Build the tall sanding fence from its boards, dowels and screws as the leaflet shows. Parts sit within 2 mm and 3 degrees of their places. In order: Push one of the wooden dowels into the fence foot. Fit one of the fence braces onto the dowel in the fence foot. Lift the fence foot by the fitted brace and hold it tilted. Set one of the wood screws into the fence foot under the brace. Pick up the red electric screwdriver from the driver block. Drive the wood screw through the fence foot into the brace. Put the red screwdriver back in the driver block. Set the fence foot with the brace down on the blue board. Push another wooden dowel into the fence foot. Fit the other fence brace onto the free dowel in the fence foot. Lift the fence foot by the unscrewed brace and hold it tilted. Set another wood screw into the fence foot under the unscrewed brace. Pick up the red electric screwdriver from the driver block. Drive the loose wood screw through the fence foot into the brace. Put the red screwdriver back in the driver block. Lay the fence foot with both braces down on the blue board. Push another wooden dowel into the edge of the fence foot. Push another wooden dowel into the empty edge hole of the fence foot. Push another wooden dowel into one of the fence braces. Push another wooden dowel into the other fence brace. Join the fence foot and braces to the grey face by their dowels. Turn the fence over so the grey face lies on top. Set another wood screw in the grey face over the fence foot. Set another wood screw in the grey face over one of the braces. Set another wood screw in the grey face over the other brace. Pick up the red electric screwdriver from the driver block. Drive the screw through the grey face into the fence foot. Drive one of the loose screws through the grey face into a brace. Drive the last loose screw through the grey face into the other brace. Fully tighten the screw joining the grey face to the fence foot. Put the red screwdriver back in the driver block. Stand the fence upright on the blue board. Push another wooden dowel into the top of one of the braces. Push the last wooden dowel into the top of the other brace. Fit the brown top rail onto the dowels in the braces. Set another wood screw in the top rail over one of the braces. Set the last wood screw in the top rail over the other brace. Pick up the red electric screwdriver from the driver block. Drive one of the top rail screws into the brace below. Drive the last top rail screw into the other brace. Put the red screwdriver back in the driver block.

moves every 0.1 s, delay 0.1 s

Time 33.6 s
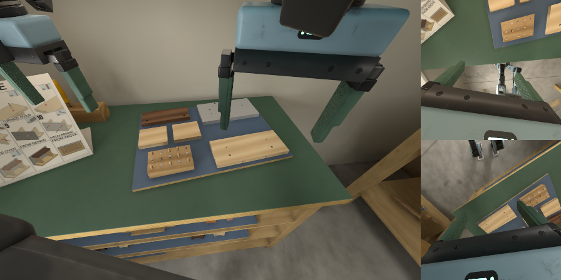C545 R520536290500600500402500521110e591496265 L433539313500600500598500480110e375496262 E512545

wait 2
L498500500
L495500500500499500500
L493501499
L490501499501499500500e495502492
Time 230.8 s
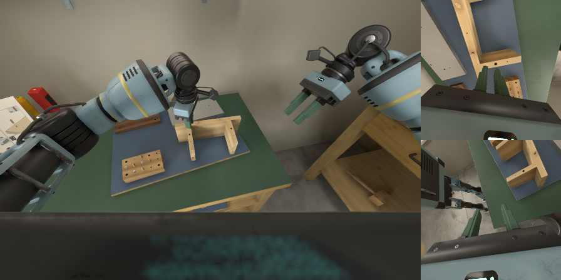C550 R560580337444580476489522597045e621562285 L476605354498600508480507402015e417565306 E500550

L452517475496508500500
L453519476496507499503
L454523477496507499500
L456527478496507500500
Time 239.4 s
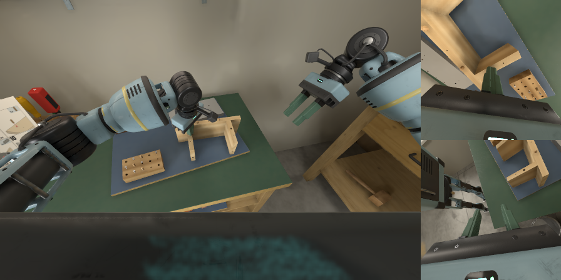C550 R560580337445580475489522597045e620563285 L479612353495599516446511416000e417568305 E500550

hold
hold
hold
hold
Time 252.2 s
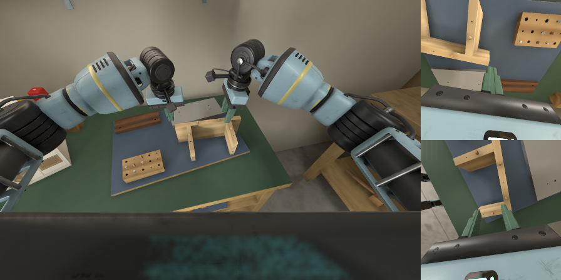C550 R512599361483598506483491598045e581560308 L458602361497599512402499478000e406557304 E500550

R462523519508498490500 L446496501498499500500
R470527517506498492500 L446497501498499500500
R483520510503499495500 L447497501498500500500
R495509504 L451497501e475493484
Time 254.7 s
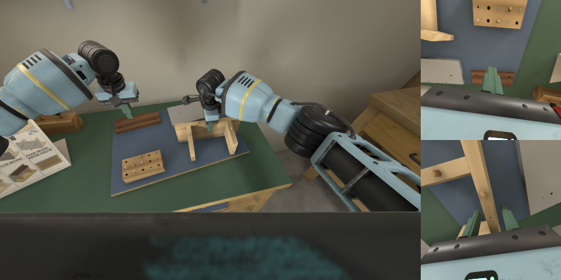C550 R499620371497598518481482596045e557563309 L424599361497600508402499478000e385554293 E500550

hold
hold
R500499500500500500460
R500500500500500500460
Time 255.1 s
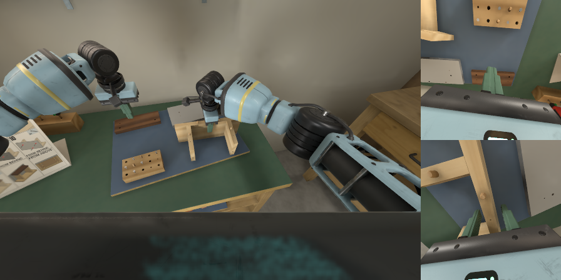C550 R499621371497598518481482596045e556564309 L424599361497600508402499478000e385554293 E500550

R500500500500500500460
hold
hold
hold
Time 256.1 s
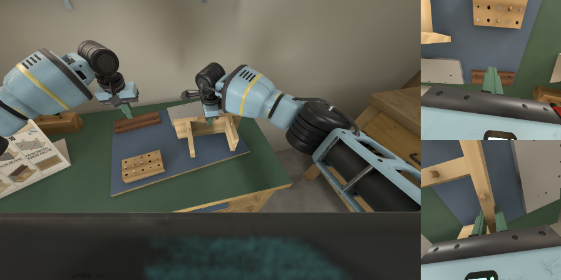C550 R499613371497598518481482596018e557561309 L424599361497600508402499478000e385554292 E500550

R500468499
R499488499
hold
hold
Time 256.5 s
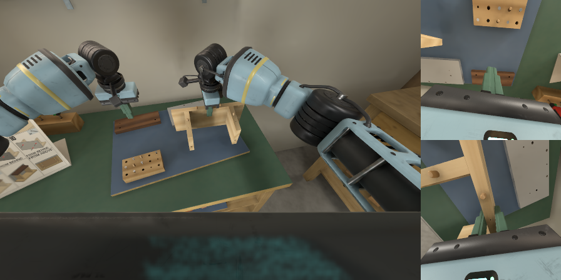C550 R499603371497598518481482597018e558555311 L424599361497600508402499478000e385554292 E500550

R500497500 B500500499
B500499493
B501498482
B503496468
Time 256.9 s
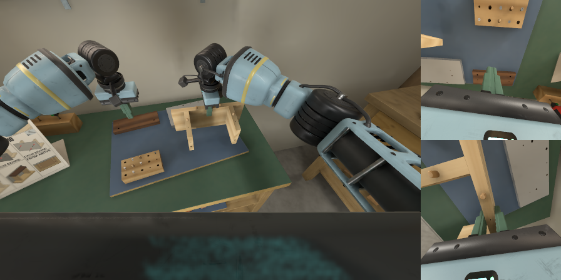C550 R499602371497598518481481596018e558555311 L424599361498600508402499478000e385554292 E500550

R502499500 B504495456
B504493445
B505492437
B505491430
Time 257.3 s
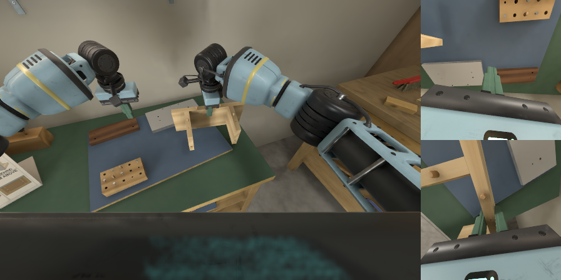C550 R499603371497598518481482596018e556555311 L424599361498600508402499478000e383554289 E500550

B505491426
R500499500499500500500 B506490425
R500498499 B506490426
R500498499 B505491429
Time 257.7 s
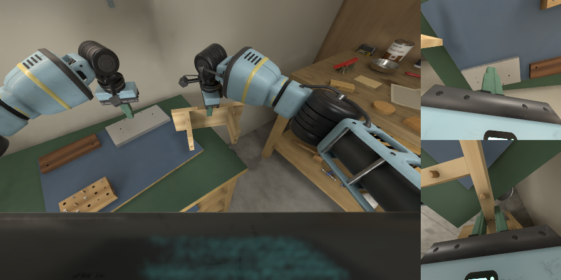C550 R499603371497598518481482597018e555555312 L424599361497600508402499478000e383554289 E500550

B505492434
B504493443
B503494453
B503495464
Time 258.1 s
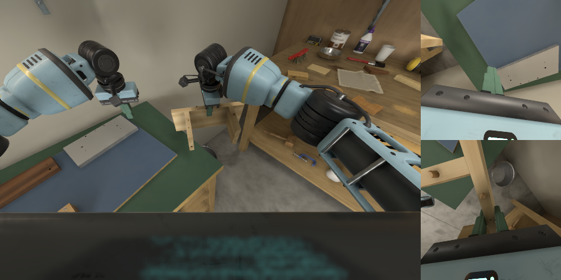C550 R499603371497598518481482597018e556555311 L424599361497600508402499478000e383554290 E500550

B502497477
B501499490
hold
hold
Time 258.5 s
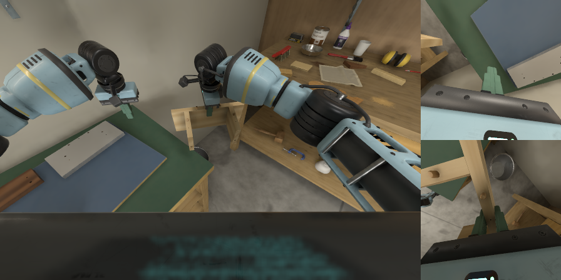C550 R499603371497598518481482597018e558555310 L424599361497600508402499478000e385554292 E500550

hold
hold
hold
hold
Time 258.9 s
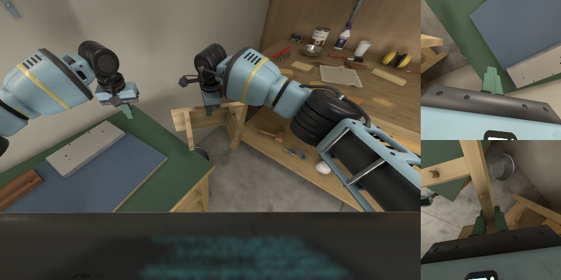C550 R499603371497598518481482597018e558555311 L424599361497600508402499478000e385554292 E500550

hold
L488504501502483500500
L477508502504466500510
L472510503505460500507
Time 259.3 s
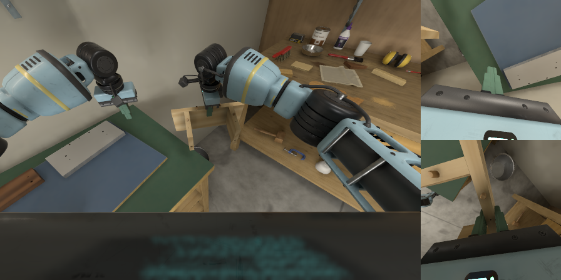C550 R499603371497598518481482597018e558555311 L420600361496599509408500462000e384555292 E500550

L472509503506460500518
L473509503507460499500
L473509502507460499520
L472509502507460499500
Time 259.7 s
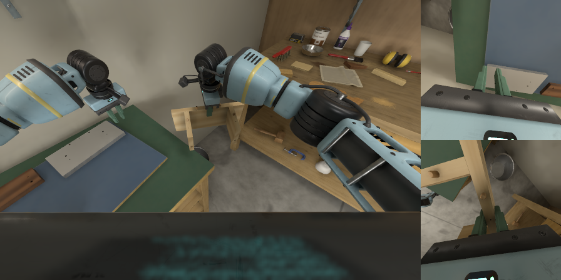C550 R499603371497598518481482597018e558555311 L408604363489599513446505416025e381558288 E500550

L473509503508460498510e493503492
L473509503510460498500e492502492
L473509502510460498509
L472509502510461497500
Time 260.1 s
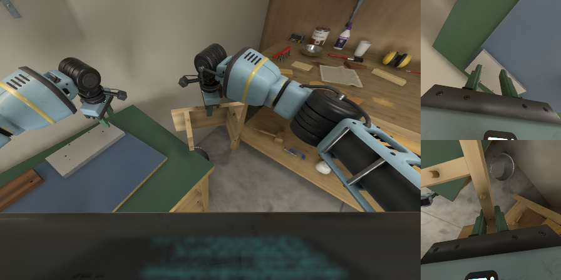C550 R499603371497598518481482597018e558555310 L397608364482597517503517402047e378559285 E500550

L473508503511461497515
L473509503512461496500
L473509503513461496510
L473509502513462496500
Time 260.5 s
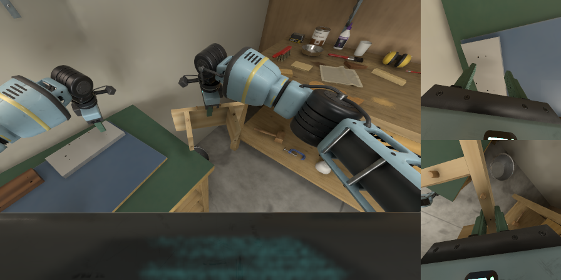C550 R499603371497598518481482597018e558555310 L384612365476595520557530424071e376562281 E500550

L473509503514462496510
L472509503515462495500
L473509503515463495512e497504494
L473508502515463494500
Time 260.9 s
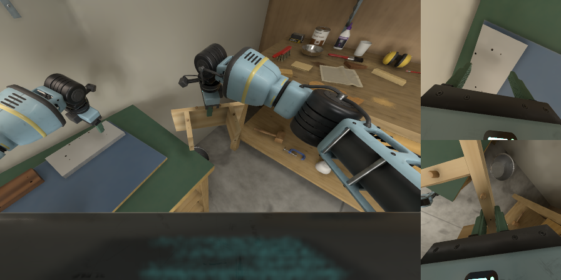C550 R499603371497598518481482597018e558555310 L372616366469592523590537475090e374566279 E500550

L473508502516463494515
L473509503517463494500
L473509503518464494500
L473509503519464493500
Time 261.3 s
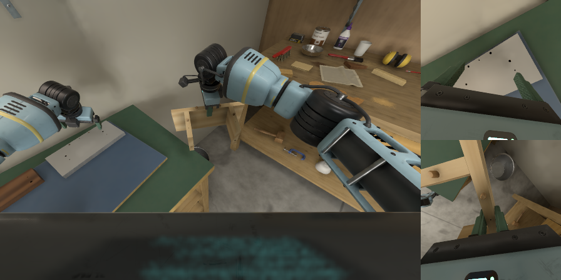C550 R499603371497598518481482597018e558555310 L361620367463589526590528534110e374568277 E500550

L473510503519465493500
L472515505517469493500
L473519507515474494500
L483514505509484497500
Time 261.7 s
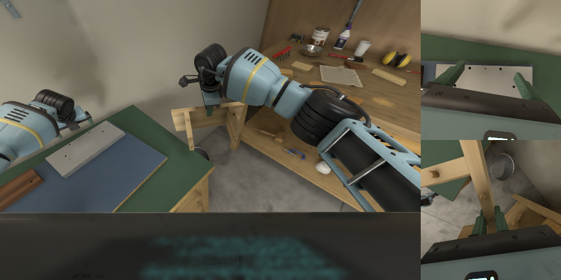C550 R499603371497598518481482597018e558555311 L348626369457586529563505578110e375572276 E500550

L494506502
hold
hold
hold
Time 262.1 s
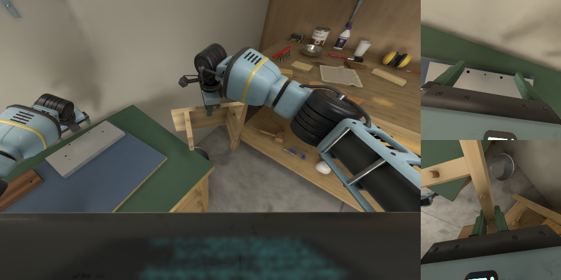C550 R499603371497598518481482597018e558555311 L345629370456585529555500583110e377574278 E500550

hold
hold
L492512500501499500500
L484524500501498500500
L484526502500498500500
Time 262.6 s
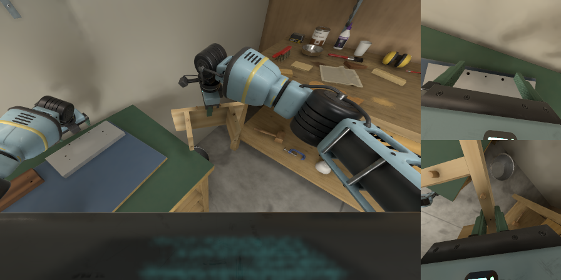C550 R499603371497598518481482597018e558555311 L343632370455585529555500584110e378575278 E500550

L490518505
L499510502
L506504496e496500495
L511501491
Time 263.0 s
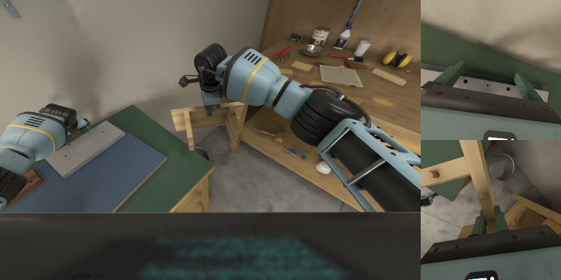C550 R499603371497598518481482597018e558555310 L340640370455585528553500585110e383577282 E500550

L515500489
L520502487500500499500
L523502485
L525502483
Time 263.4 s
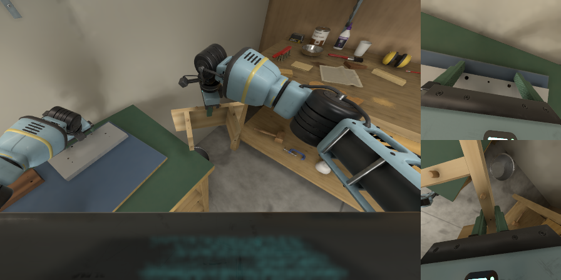C550 R499603371497598518481482597018e558555311 L347639366455584529553499585110e378578276 E500550

L525502483
L526502483
L525502483
L525502483
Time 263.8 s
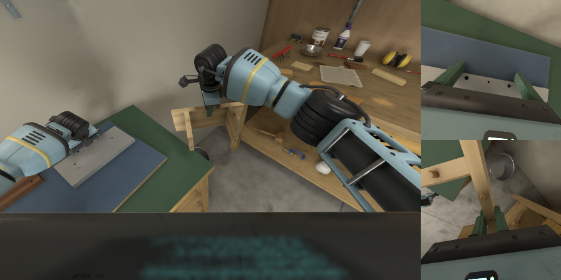C550 R499603371497598518481482597018e558555311 L358639359455584529554500584110e373579269 E500550

L525502484
L525502484e496499493
L524501484
L515490490
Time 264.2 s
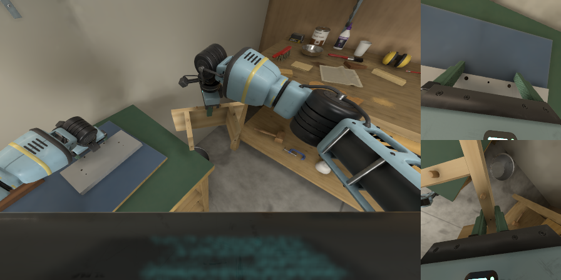C550 R499603371497598518481482597018e558555311 L368639353455584529553499585110e371579265 E500550

L504479497
L497471502
L497473501
L499483500
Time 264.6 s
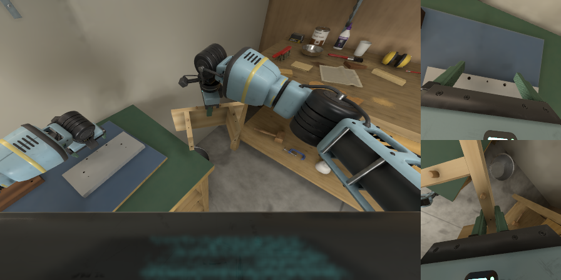C550 R499603371497598518481482597018e558555311 L370630352455585529554500584110e369577264 E500550

L499493500
hold
L500499500
hold
hold
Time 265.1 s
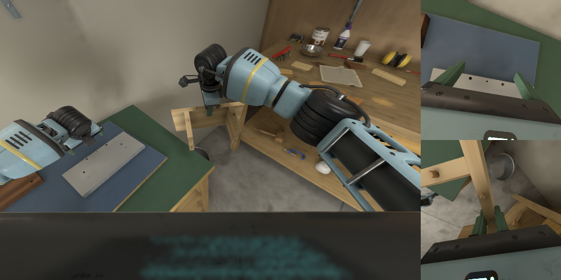C550 R499603371497598518481482597018e558555311 L370627352455585529554500584110e369575264 E500550

L500500500
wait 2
R498497499501496508500
R496495497503492516500
R498493497503491520500
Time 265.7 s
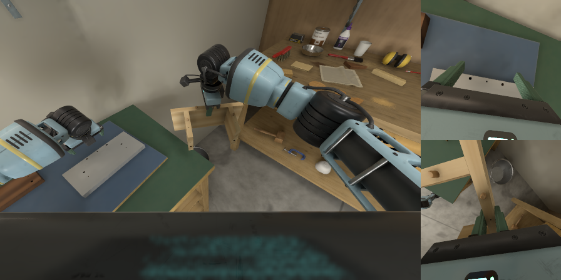C550 R498603371488598519479479595018e560556311 L370627352455585529554500584110e369575264 E500550

R497492497504491520500 L504498500500500498500
R496493497504491519500 L519491502498503492500
R496493496505491519500 L536484504496507485495
R497492497505491520500 L545479505495509481500
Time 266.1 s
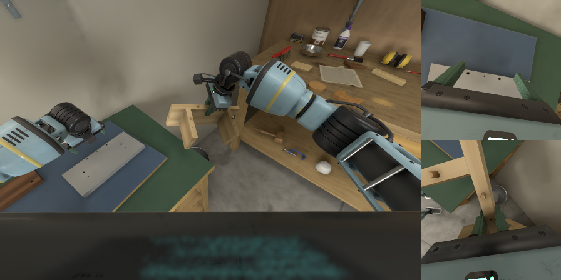C550 R496600370458588521474466590018e575563308 L375625353463589528556497583110e369575265 E500550

R498493497505491520500 L547478505495510480488e504495512
R497492497506492519500 L548478505496510480500e505496513
R497492496507493519500 L546478504496509480494e508499513
R496490496507493520500 L546477504496509480500e510500514
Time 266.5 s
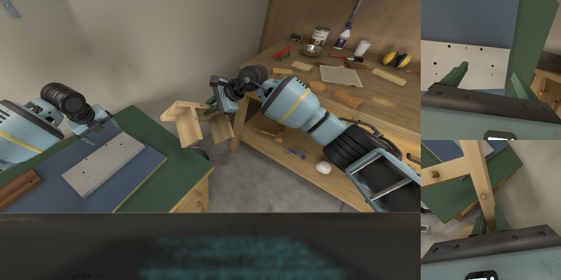C550 R494598368431570521474450583018e584573303 L396615354495597526565484575091e371573269 E500550

R497492496506493520500 L546477505497509480489
R498493496507493520500 L547478504497509480500
R499491496508494520500 L547476504497510480489
R499490496508495520500 L546475504498510480500
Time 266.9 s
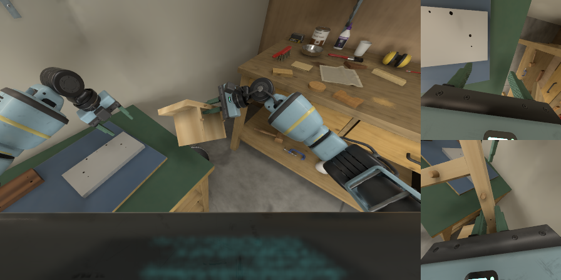C550 R493595366412544518483435574018e587584297 L416605357527594520567467567073e376574276 E500550

R499491496507495520500 L546476504498509480494
R500491496508495520500 L546475504498508480500
R499491495508496520500 L546475504499509479493
R500492496508496521500 L546474504499509479500
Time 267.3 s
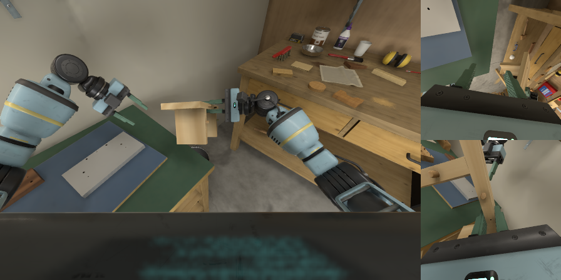C550 R493591365402515514498424565018e584594291 L436595359557582512562448559057e383576283 E500550

R500491495508496521500 L545473504499508480494
R500490495508497521500 L545473503500508480500
R501490495508498521500 L545473503500508479500
R501491495508498521500 L544473503500507479500
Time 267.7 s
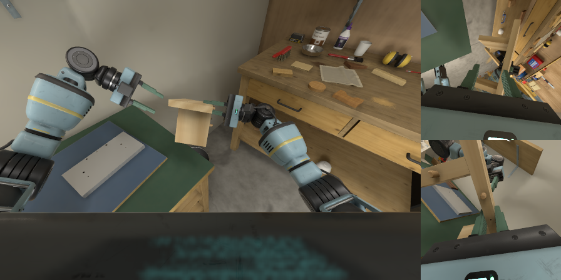C550 R493588363402483509519419555018e575602286 L456583361580560503550431552050e393578290 E500550

R501492495508499520500 L541474504500507480500
R500494497505499513500 L526484502500504487500
R500496499 L511494500
R500496499500500502500 L502498499500500499500
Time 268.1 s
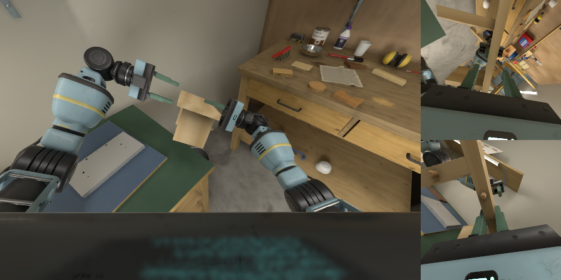C550 R493586361408461504536420548018e565605285 L469575362592540496537421548050e404581295 E500550

R499498499
hold
hold
hold
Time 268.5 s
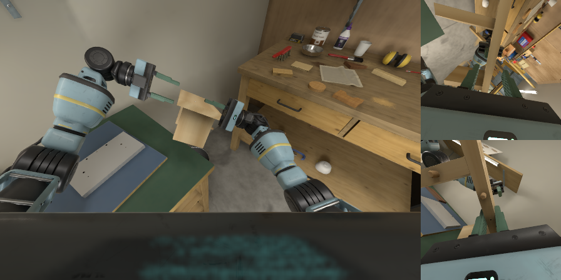C550 R493585361408461504536420548018e565605285 L470574362592540496536420548050e405581295 E500550

hold
hold
hold
L512507500
L525514500499499499500
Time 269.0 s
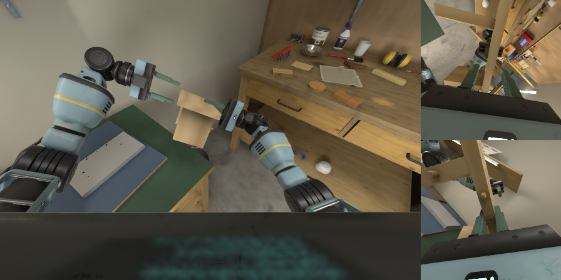C550 R493585361408461504536420548018e565605285 L470575363592540496536420548050e405581295 E500550

L531515499
L530512498e512505501
L528511498e512504502
L526511498e513505502
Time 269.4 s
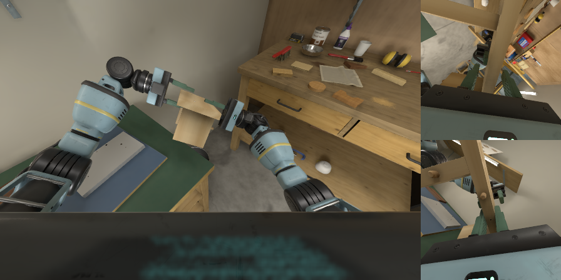C550 R493585362408461504536420548018e565605285 L483581363592539496536421549050e410584296 E500550

L520510498
L514504499500500500500
L507502499
hold
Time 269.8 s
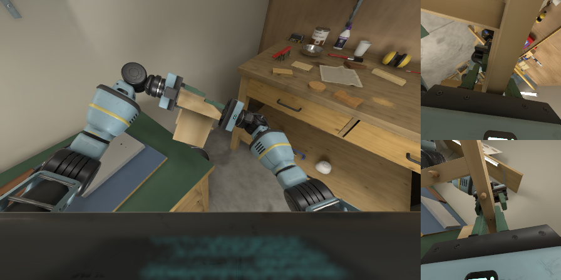C550 R493585362408461504536420548018e565605285 L491584362592539496536421550050e414586296 E500550

hold
L499499500500500500460
L499499500500500500460
L500499500500500500460
